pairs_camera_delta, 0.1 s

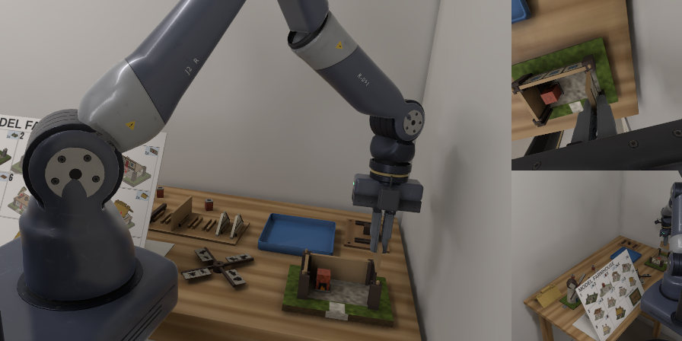R 218 132 805, -7 97 22, 99 11 -14, 5. Base. Camera 1305, 6 -95 -32

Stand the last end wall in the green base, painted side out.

position x=-1 y=+10 z=+0 rotation rx=-0.1 ry=+0.4 rz=+0.2 grip=-5 | base forward=+0 left=+0 turn_left=+0.0
